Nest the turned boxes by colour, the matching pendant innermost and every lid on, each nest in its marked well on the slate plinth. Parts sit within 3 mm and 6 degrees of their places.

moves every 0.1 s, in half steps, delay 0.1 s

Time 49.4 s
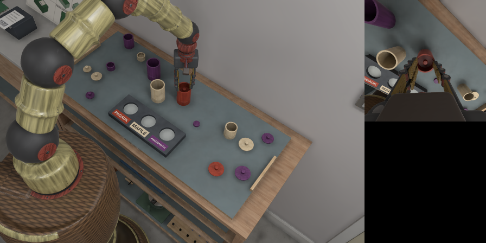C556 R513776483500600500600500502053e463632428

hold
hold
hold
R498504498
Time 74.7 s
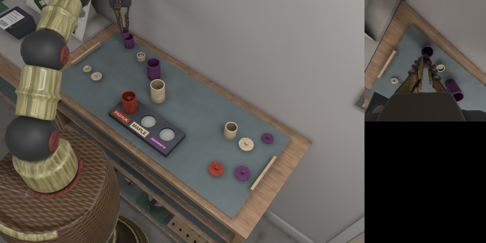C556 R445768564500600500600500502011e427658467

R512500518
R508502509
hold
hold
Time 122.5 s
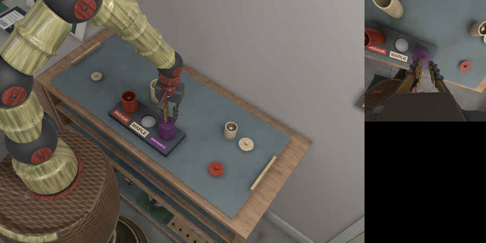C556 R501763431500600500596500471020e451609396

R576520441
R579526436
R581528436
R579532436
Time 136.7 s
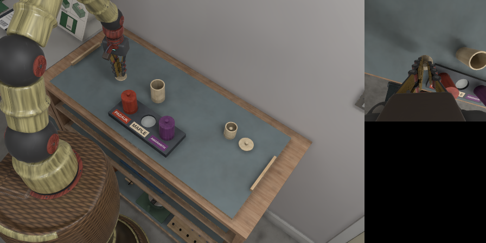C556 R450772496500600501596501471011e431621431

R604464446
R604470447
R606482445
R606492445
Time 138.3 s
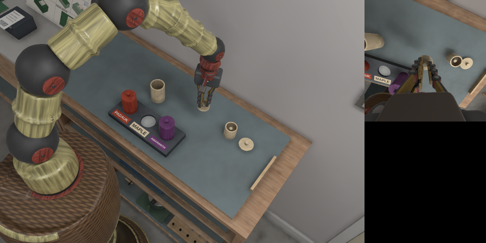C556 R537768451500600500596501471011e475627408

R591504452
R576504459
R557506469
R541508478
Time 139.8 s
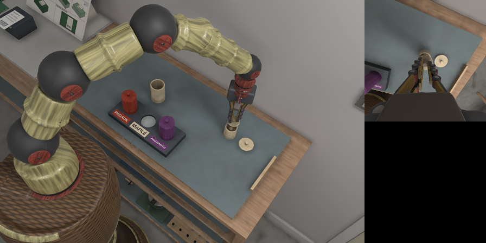C556 R561772439500600500596500471011e486636404

hold
hold
R498510498
R498524498
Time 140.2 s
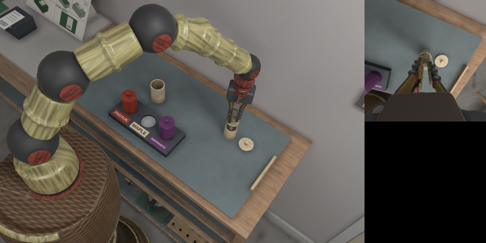C556 R560772440501600500596500471011e486636404

R498534498
R498530500
R496520499
R496512499
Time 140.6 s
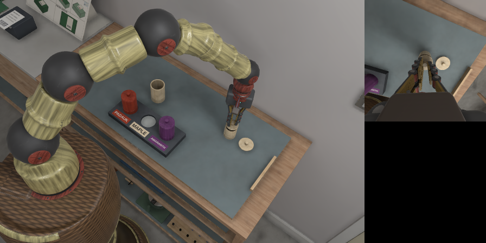C556 R560779440500600500596500471011e489640405

R498508498
R498510498
R498510498
R498510498
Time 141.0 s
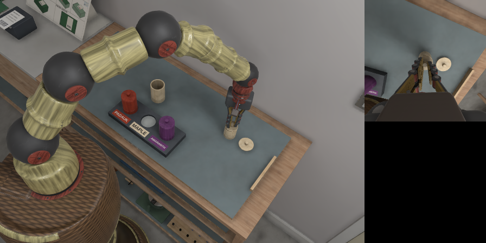C556 R560781440501600500596499471011e489642406

R498508498
hold
R496506499
hold
R496504499
R494494499
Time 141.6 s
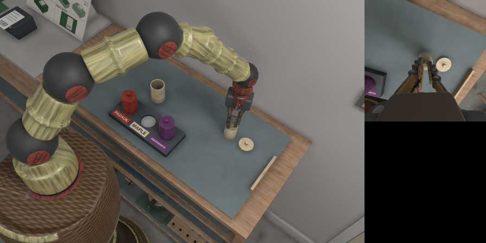C556 R560782440501600500596499471011e490642406

R490480502
R476464511
R459450520
R433448533500500502500
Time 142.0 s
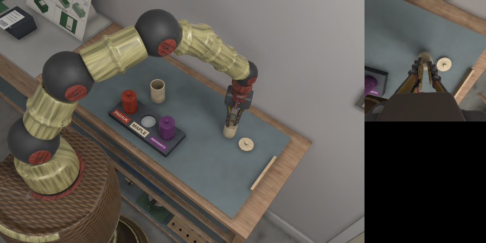C556 R556777442501600500596499471011e485637406

R417448546
R407454557
R405460557
R403464557
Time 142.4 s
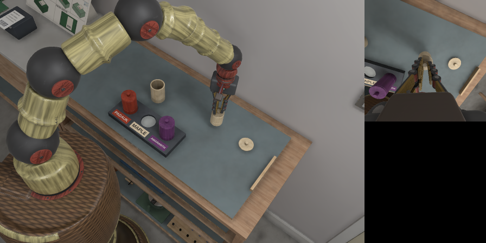C556 R541768452501600500596499471011e474627410

R403466557
R401468558
R401470558
R401468558
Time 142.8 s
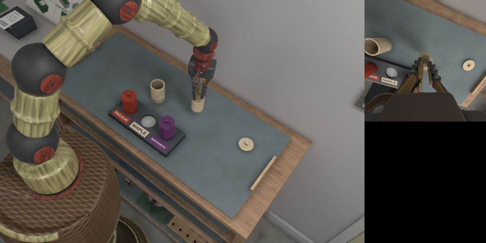C556 R519762465500600500596500471011e461620414

R401466560
R403466557
R405464557
R416466551
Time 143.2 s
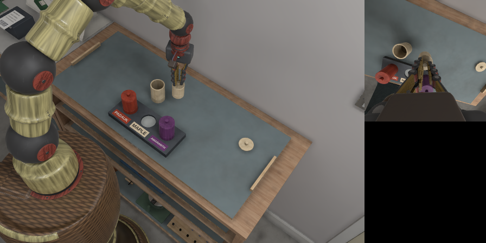C556 R499755478500600500596500471011e450615417

R427470543
R443480533
R458486524
R472496515
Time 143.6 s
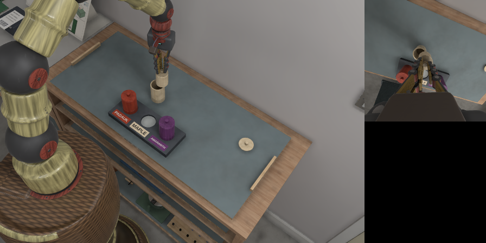C556 R488752485500600500596500471011e443613419

R483500507
R492502502
hold
hold
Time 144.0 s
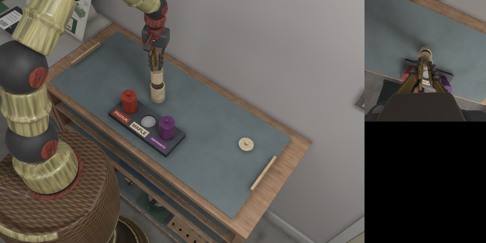C556 R485752487500600500596501471011e442613419

hold
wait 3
R500498498
hold
hold
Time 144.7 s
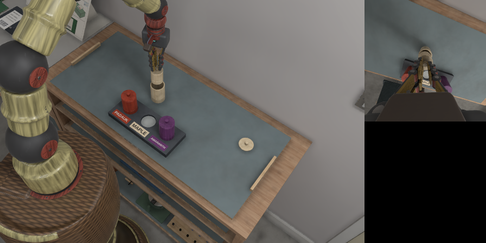C556 R485752487500600500596501471011e442613419

hold
R499508496
R499518496500500498500
R499526496
R498522498
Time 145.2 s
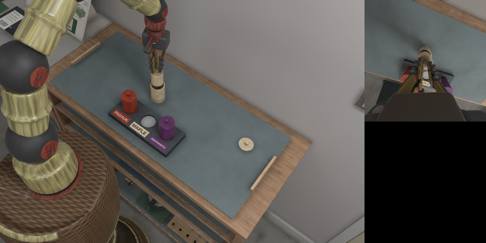C556 R485757486500600500596500471011e443615421

R497520496
R498518498
R499526496
R499538496
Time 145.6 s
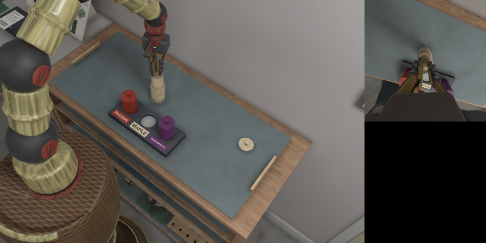C556 R485761486500600500596500471011e445618423

R500550498
R500556500
R498550498
R497538496502500500540
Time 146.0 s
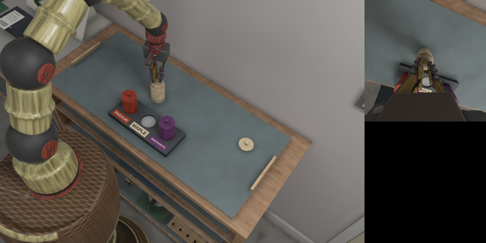C556 R485773487500600500596500471011e448624428

R497520496502500500540
R499510496500500500540
R500502498500500500540
R498500498500500500540
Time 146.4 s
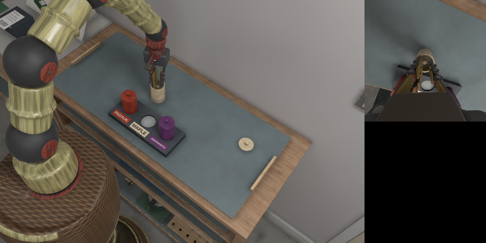C556 R485776486500600500596500471029e449626429

R498496500500500500540
R498496498500498500537
hold
hold
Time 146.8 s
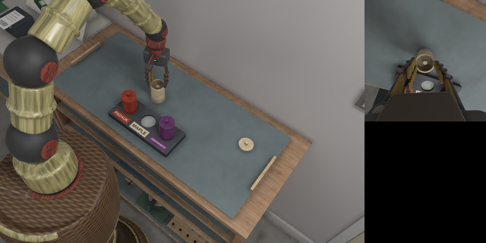C556 R485776486500600500596500472060e449626429

hold
hold
hold
R500506498
R498514498
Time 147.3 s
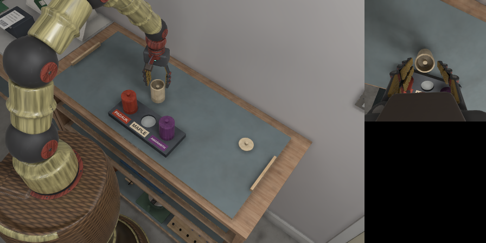C556 R485776486500600500596500472070e449626430

R498518498
R498516498502500500484
R499510496
R497506496
